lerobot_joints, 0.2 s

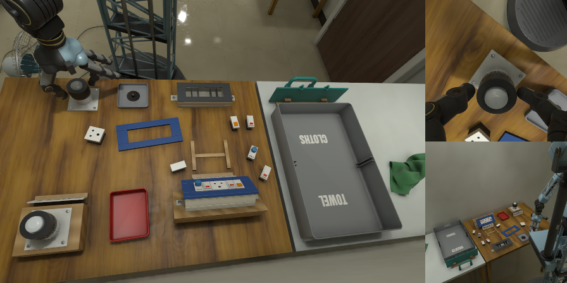R joints 30 44 36 138 -81 25 -64, 482 8 68, 0 -1 -100, -77 64 -1, 66, tips 0 -45 176, 30 125 157, 0 44 178, -30 119 162. Torso joints 587. Camera 894 406 719, -46 6 -89, -18 97 16
{"j1.pos": 30.5, "j2.pos": 43.9, "j3.pos": 35.5, "j4.pos": 137.5, "j5.pos": -80.5, "j6.pos": 24.8, "j7.pos": -63.9, "grip.pos": 43, "thumb_x.pos": 0.0, "thumb_y.pos": -45.5, "thumb_z.pos": 176.1, "index_x.pos": 30.3, "index_y.pos": 124.7, "index_z.pos": 156.9, "middle_x.pos": 0.0, "middle_y.pos": 43.6, "middle_z.pos": 177.9, "ring_x.pos": -30.3, "ring_y.pos": 118.9, "ring_z.pos": 162.0, "t1.pos": 587.2}

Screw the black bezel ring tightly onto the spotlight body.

{"j1.pos": 31.9, "j2.pos": 44.7, "j3.pos": 37.2, "j4.pos": 137.3, "j5.pos": -80.5, "j6.pos": 26.3, "j7.pos": -82.2, "grip.pos": 44, "thumb_x.pos": 0.0, "thumb_y.pos": -46.4, "thumb_z.pos": 176.2, "index_x.pos": 30.3, "index_y.pos": 124.6, "index_z.pos": 157.0, "middle_x.pos": 0.0, "middle_y.pos": 43.7, "middle_z.pos": 177.8, "ring_x.pos": -30.3, "ring_y.pos": 124.4, "ring_z.pos": 156.4, "t1.pos": 587.1}
